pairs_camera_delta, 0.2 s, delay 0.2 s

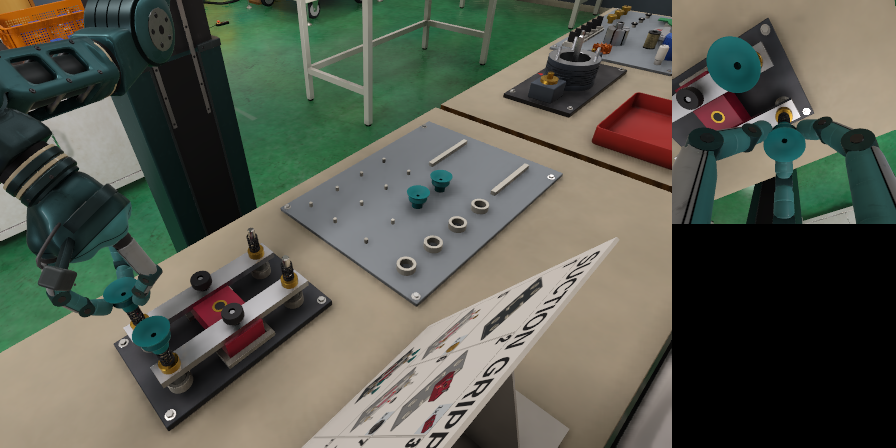R -254 80 512, 6 75 66, -97 -13 23, 29, tips 0 -22 151, 20 12 152, -20 12 152. Base. Camera 1350, -6 -75 -66

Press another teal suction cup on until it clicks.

position x=+0 y=+0 z=+1 grip=+5 thumb thumb_x=+0 thumb_y=-3 thumb_z=+0 index index_x=+2 index_y=+2 index_z=+0 middle middle_x=-2 middle_y=+2 middle_z=+0 | base forward=+0 left=+0 turn_left=+0.0
